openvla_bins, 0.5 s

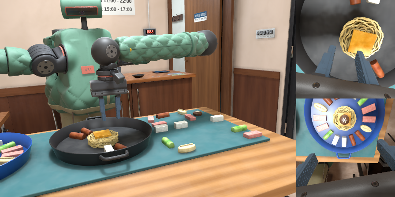R -520 -85 603, 5 98 22, -81 16 -56, 110. L -122 57 767, 5 98 21, -94 11 -32, 37. Base. Camera 313, -5 -98 -22

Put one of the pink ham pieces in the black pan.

129 128 128 128 128 128 255 205 113 175 128 131 128 85 128 128 128
